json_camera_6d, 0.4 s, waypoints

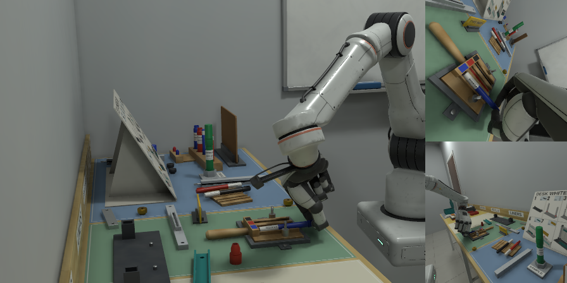R 236 190 1289, 44 86 25, -16 -20 97, 0, tips 24 50 154, 26 79 156, 9 64 89, -14 61 79, -31 59 72. Base. Camera 483, -3 -98 -21
{"arm": {"position": [0.236, 0.190, 1.289], "rotation": [-0.885, 0.462, -0.053, -0.160, -0.195, 0.968], "gripper": 0.000, "thumb": [0.024, 0.050, 0.154], "index": [0.026, 0.079, 0.156], "middle": [0.009, 0.064, 0.089], "ring": [-0.014, 0.061, 0.079], "little": [-0.031, 0.059, 0.072]}, "base": [0.000, 0.000, 0.000]}

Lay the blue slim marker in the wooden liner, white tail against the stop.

{"arm": {"position": [0.232, 0.190, 1.288], "rotation": [-0.886, 0.461, -0.054, -0.160, -0.194, 0.968], "gripper": 0.001, "thumb": [0.025, 0.057, 0.151], "index": [0.027, 0.072, 0.153], "middle": [0.009, 0.064, 0.089], "ring": [-0.015, 0.061, 0.079], "little": [-0.030, 0.059, 0.073]}, "base": [0.000, 0.000, 0.000]}
